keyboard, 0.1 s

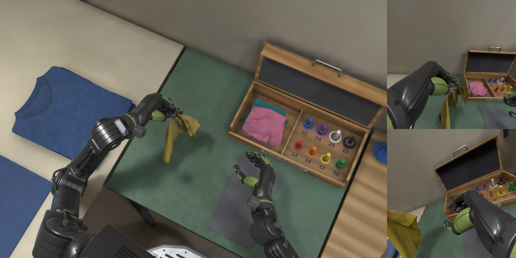R 87 1343 394, -60 44 67, 73 -5 68, 36, tips 15 21 124, 21 72 125, 4 73 125, -12 73 121, -27 75 109. L -102 1252 509, 71 71 2, -18 21 -96, 0, tips 15 -42 125, 21 -55 127, 2 -48 125, -12 -47 122, -27 -49 110. Base. Camera 2371, -4 94 35, 100 4 0

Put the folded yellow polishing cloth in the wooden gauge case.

R> a9 r2 w3 i1 e1 j1 L> w1 q1
